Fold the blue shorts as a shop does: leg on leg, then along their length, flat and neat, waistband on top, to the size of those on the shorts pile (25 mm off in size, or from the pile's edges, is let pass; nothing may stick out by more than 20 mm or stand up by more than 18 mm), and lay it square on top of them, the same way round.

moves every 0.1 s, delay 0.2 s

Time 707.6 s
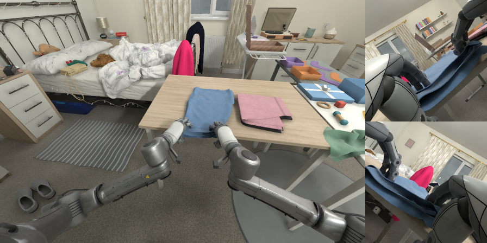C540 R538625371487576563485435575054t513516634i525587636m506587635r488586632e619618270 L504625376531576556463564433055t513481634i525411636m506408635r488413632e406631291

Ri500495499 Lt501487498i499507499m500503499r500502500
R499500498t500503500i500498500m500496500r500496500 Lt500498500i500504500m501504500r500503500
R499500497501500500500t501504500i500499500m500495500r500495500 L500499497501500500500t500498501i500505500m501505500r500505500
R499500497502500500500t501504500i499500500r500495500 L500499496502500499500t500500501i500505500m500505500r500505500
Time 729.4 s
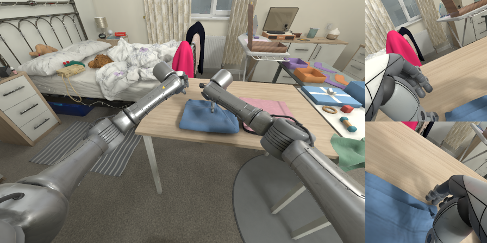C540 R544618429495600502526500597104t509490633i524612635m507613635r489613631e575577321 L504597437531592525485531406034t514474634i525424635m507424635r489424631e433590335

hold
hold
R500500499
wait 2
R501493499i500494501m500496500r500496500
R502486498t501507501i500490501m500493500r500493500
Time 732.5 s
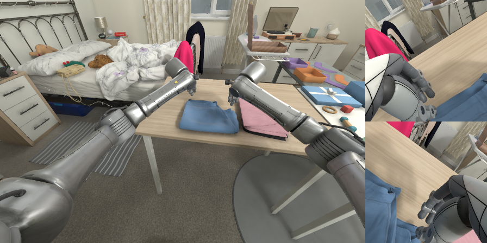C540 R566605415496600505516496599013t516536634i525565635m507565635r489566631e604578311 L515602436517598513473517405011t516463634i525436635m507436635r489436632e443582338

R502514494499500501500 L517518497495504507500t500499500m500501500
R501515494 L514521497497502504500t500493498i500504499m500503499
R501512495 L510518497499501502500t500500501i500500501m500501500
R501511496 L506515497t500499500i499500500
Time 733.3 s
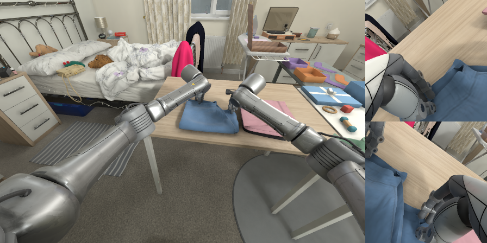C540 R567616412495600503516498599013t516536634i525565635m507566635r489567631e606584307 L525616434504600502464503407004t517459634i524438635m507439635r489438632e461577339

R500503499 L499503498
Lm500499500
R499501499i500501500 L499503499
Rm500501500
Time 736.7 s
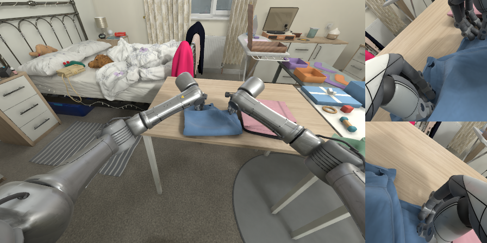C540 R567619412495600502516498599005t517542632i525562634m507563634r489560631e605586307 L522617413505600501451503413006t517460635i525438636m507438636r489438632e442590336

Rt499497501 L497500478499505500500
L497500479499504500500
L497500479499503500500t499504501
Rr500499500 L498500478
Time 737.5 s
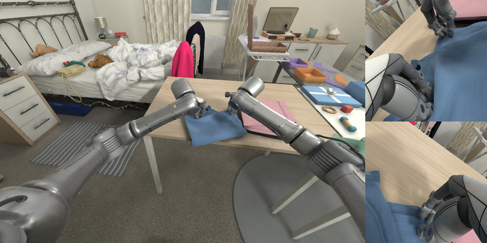C540 R567619412495600502516498599009t517539633i525564635m507564635r489559631e605586307 L520617395504600500444502417006t517461634i525438635m507438636r489438632e433597332

L498500482m499500499
L499500487
L499500493
Lt499503501
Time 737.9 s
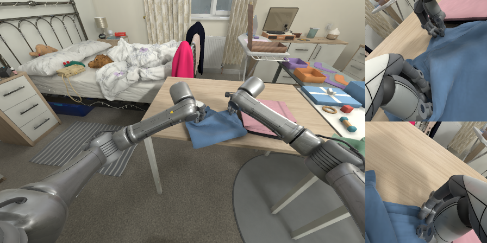C540 R567619412495600502516498599009t517539633i525564635m507564635r489559631e605586307 L520617387504600500444502417006t517461634i525438635m506438635r489438632e430600330

Lt500501500i500499500r500501500
Lt500495499i500502500r500504500
L500500500t501492498i499503499m501501500r500504500
L499501502t500493498i499504499
L498502505t500496498r500502500
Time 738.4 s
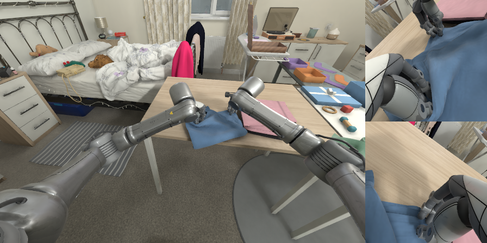C540 R567619412495600502516498599009t517539633i525564635m507564635r489559631e605586307 L519617386504600499444502417004t517458634i525438635m506438635r489440632e430601329

L495502510500502500500t499500500
L494501513500504500500t499502500i500499500
L493501514500505500500t499502501
L492500515500505500500t499502501
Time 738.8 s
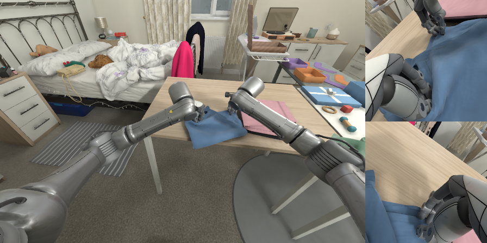C540 R567619412495600503516498599009t517539633i525564635m507564635r489559631e605586307 L518618390504600499442502418000t518454633i524441634m507440634r489443631e429600330

L492500515500506500500t499501501
L493501515500506500500
L494501516501506500500t499502500i501499501
L495501516501506500500
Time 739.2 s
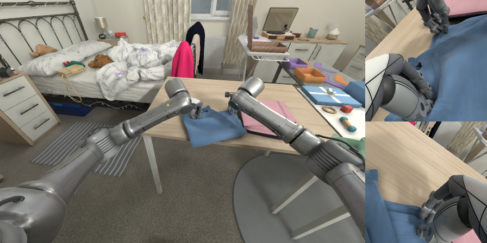C540 R567619412495600503516498599009t517539633i525564635m507564635r489559631e605586307 L516618396504600498436501423000t518455633i524441634m507440634r489443631e428597331

L496500516500505500500i500498501
L497500517500505500500t499503501i500498501m500498501
L497501517500505500500t499502501
L498500516501505500500
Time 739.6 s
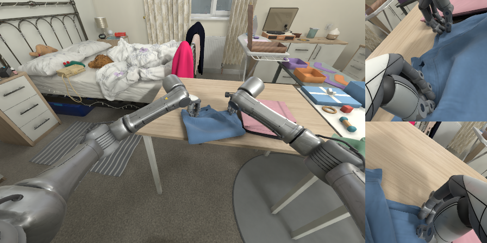C540 R567619412495600503516498599009t517539633i525564635m507564635r489559631e605586307 L514618402504600499430501428000t518456633i525441634m507440634r489443631e428594333

L499500516501505500500
L500501515500505500500
L500500512500504499500r500501500
L500500509501503499500
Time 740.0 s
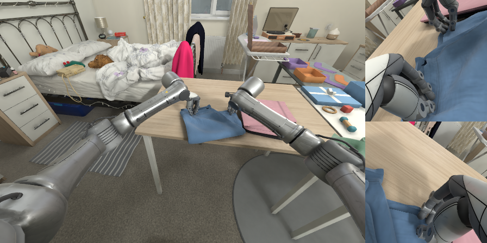C540 R567619412495600502516498599009t517539633i525564635m507564635r489559631e605586307 L514618409503600498425501434001t517457633i524440635m507439635r489443632e431590335

Rt500498501
hold
L500499499
hold
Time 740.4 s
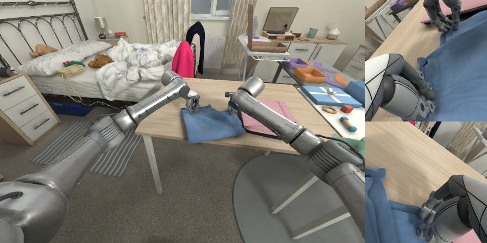C540 R567619412495600502516498599009t517539634i525564635m507564635r489559631e605586307 L514618413504600498422502437001t517457634i525440635m507439635r489444632e433588336

Rm500499500 L500499500
L500501502500501500500
L500502504500502500500
Rt500499500 L500502507500504501500
L500501510500505501500t500502501
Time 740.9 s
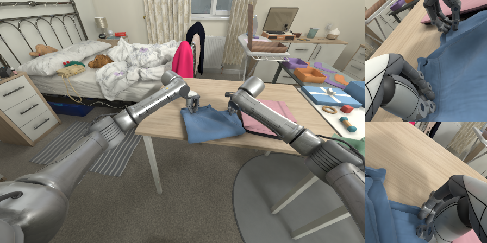C540 R567619412495600502516498599009t517539634i525564635m507564635r489559631e605586307 L514618413504600498422502438001t517457634i525440635m507439634r489444631e433588336

L501501512500506500500
L502501512500506500500m500499501
L502501512500506500500t500501500
L502500512500506500500
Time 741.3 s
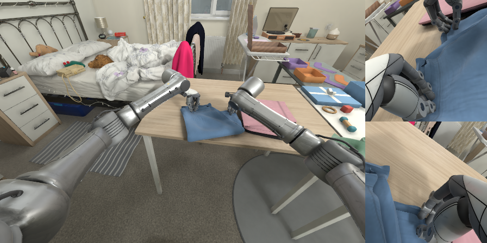C540 R567619412495600503516498599008t517539633i525564635m507564635r489559631e605586307 L514619418503600498417502444001t517457634i524440635m507440634r489444631e437584338

L502501512501506500500
L503501511502506500500
L503500511502505500500
L504501511501505501500
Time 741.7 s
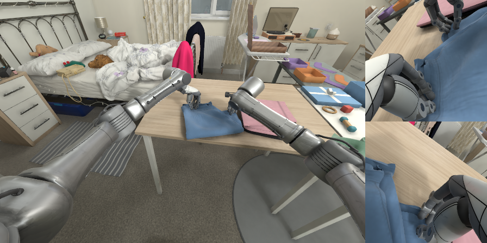C540 R567619412495600503516498599008t517539633i525564635m507563635r489559631e605586307 L515619423503600498413502452001t517457634i524440635m507441634r489444631e444579340

L504500512501505501500
L504500510502504501500
L502501508502503501500
L501500505501503500500
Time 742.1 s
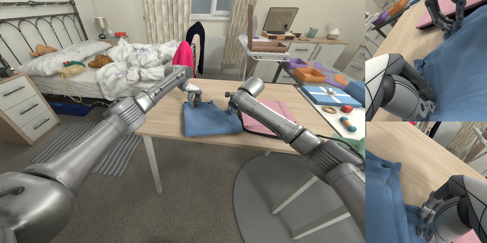C540 R567619412495600503516498599008t517539633i525564635m507563635r489559631e605586307 L517619429502600499409502458001t517457634i524440635m507441634r489444631e454572341

hold
hold
hold
hold
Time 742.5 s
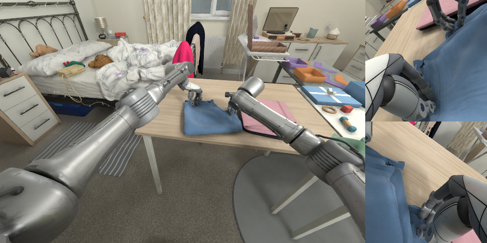C540 R567619412495600503516498599008t517539633i525564635m507563635r489559631e605586307 L518619431502600500408502461001t517457634i524440635m507441634r489444631e466563341

hold
hold
R500493499t500498501 L499494496501499500500
R500485499500499500500t498490501i501508501m500509501r500509502 L499486495501497500500t498510502i501490502m500489503r500490502
R499475498500497499500t496476502i501523502m500520502r500523502 L498477494500494500500t495527502i501476502m500473503r500476502
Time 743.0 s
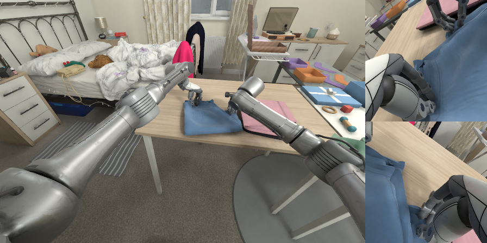C540 R567619412495600502516498599008t517539633i525564635m507563635r489559631e605586307 L518618431502600500408502461001t517457634i525440635m507441634r489444631e466563341

R498470495500495499500t495469500i500526501m500531500r500535500 L498471492500492500500t494535500i500472501m500470501r500465500
R498474492500493500500t496475499i499525499r500526499e507485502 L498474489500489500500t496528498i499473499m500479499e474505502
R499482491500492499500m500515498 L497482486500486500500m500485498
R500487489500491498500r500507499 L497488481499485500500r500490499
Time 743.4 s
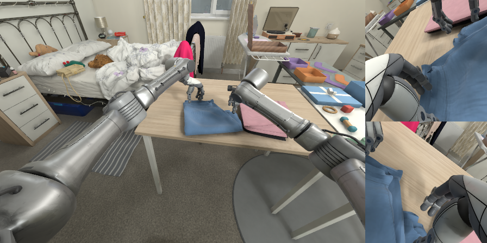C540 R567609411495600502510498599060t512512635i525588637m507589637r489588633e607582307 L518609429501600501412502452058t512487636i525414637m507412637r489414633e455568342

R499489486499490499500 L497490476499485500500r500493499
R499490482499490499500 L497491472499484500500i500499499
R499492481499490499500 L496492470500484500500
R499493480499490499500 L496494468499485500500
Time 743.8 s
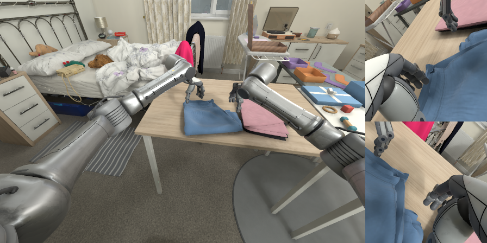C540 R567604406497600501497499600079t511503634i525599636m507599635r489598632e612578306 L516604421501600501425501434079t511496634i524402636m507401636r489401632e441573341

R498495480499490499500 L496495467499485500500
R498496481499491499500 L496497468499485500500
R498498481499490499500 L497498468498485501500
R498499480499489499500 L498499467498485501500
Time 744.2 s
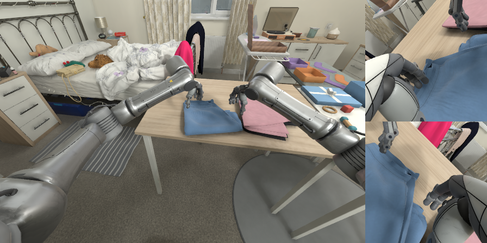C540 R566602398499600500482500598079t511503634i525599636m507599635r489599632e617577302 L515601408501600501442502419079t511497634i525401635m507401636r489401631e432580339

R498499480499489499500 L499500466498484501500
R498499480498489499500 L499501466498485501500
R497500479498489500500 L499502465498485501500
R497501479498490500500 L499502464498485501500e506509497
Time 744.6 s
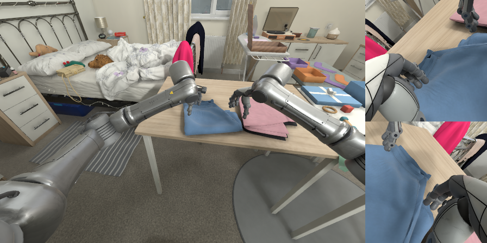C540 R566602390501600499467501594079t511503634i525599636m507599635r489599632e622577298 L514601395500600500462500408079t511497634i525401635m507401636r489401631e430585337

R496501479498490500500 L500502464498486501500e507508497
R496502480498490500500 L500503464498487501500e507504499
R496503481498491499500 L500504465498487501500e504498502
R497503484499492499500 L500503472498489501500e501490505
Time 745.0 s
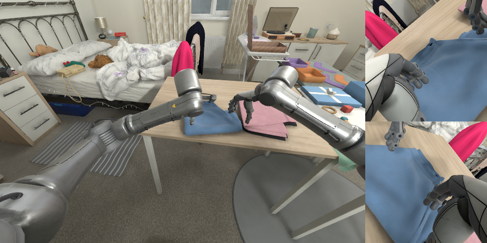C540 R565602382502600497453503588079t511503634i525599636m507599635r489599632e627577294 L514603380501600499482499402079t511497634i525401635m507401636r489401631e431590335

R498501488499494500500 L500502480498493501500e500487505
R498500493 L500501489498496501500e500491503
L499500496499499501500
hold
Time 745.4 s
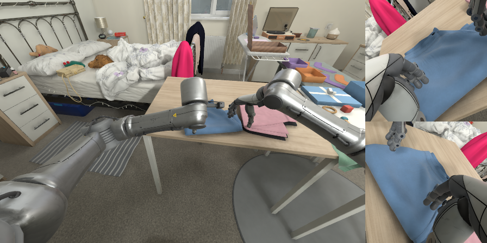C540 R564604376503600496444505583079t511503634i525599636m507599635r489599632e629577291 L514604369501600497496497400079t511497634i525401635m507401636r489401631e431588336

hold
hold
hold
hold
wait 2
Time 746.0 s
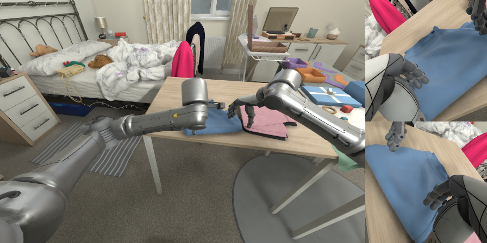C540 R564604375503600495444505583079t511503634i525599636m507599635r489599632e629577291 L514604369500600497496497400079t511497634i525401635m507401636r489401631e431587336

R499507499 L499508498e495498500
R500516499 L499517498e490494501
R500521499 L499521499e488493501
R499521499 L499520499e490493501
R499518499 L499518499e494497500
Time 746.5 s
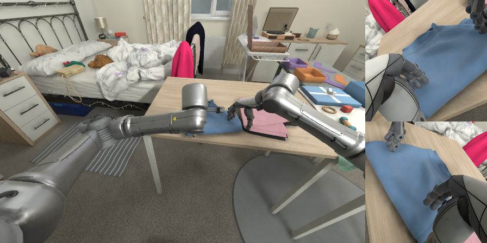C540 R564608375503600495444505583079t511503634i525599636m507599635r489599632e629579290 L514609369500600497496497400079t511497634i525401635m507401636r489401631e429586336

R500516499 L499515499
R500512499 L499512499
R499509499 L499509499
R499505499 L499505499
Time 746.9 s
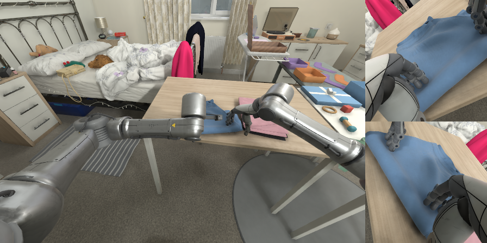C540 R564616375503600495444505583079t511503634i525599636m507599635r489599632e629584289 L514616369500600497496497400079t511497634i525401635m507401635r489401631e426584336

hold
Rm500501501 L499503500
hold
hold
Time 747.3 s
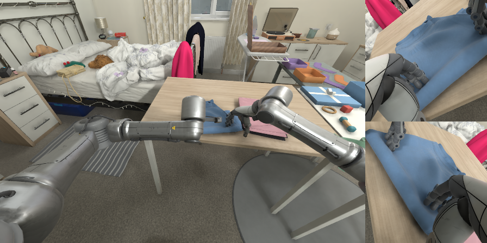C540 R564617376502600496444505583079t511503634i525599636m507598635r489599632e629585289 L514618369500600498496498400079t511497634i525401635m507401635r489401631e426586336

Ri501500500
Li501500501
Rm500502501
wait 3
Rm499503500 Lm499499500
hold
Ri500501499
Li500499499m499499501
hold
hold
Ri501500501 Li501499500
hold
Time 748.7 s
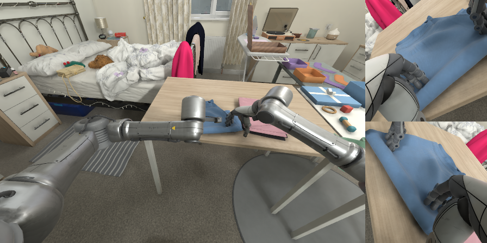C540 R564617376502600496444504583079t511503634i525599635m506598635r489599632e629585288 L514618369500600498496498400079t511497634i524402635m506402635r489401631e426586336

hold
R499501497499501499500m500503500 L498503498501501500500
R498501493499502499500 L497504496504502500500
R497501491499502500500 L497505494505502500500
R496501490499502500500m500501501 L497505493505502500500
R497501490499502499500i500498500m500499501 L496505494505502499500
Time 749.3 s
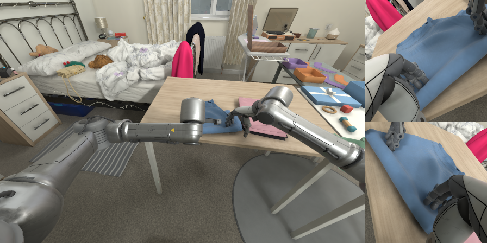C540 R564617375503600496446504584081t511503634i525600635m506600635r489599632e629585288 L514618369500600501495501400079t511497634i525401635m506401635r489401631e425586336

R497501490499503499500 L496505494506503499500
R497501490i500497500m501497500 L496505494506503499500i501502501m499502500
R497501490499502500500 L496505494506502500500i500503501
R497501490499503500500i500497500m501497500 L497505494505502500500m499503500
